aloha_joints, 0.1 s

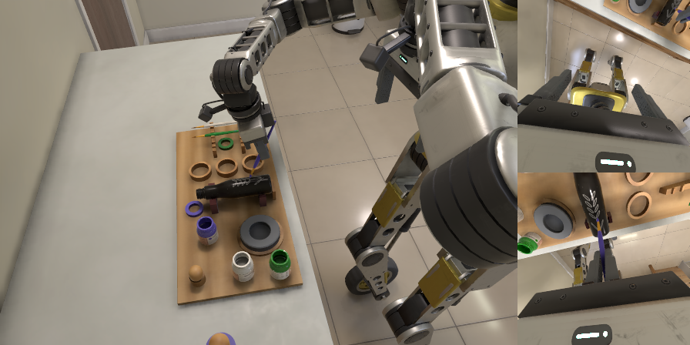R joints 60 44 -68 105 82 -101 -114, 381 -181 160, -23 3 -97, -15 -99 1, 7. L joints 105 17 -71 130 -64 98 -63, 214 28 371, 0 0 -100, 0 -100 0, 110. Torso joints 455. Base. Camera 535 413 763, -16 -66 -74, -96 29 -5
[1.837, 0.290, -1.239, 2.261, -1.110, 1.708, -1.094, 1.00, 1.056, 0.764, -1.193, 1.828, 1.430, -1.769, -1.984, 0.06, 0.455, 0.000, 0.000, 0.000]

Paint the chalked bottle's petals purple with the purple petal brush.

[1.838, 0.290, -1.239, 2.261, -1.110, 1.708, -1.094, 1.00, 1.056, 0.763, -1.193, 1.828, 1.430, -1.769, -1.983, 0.00, 0.455, 0.000, 0.000, 0.000]
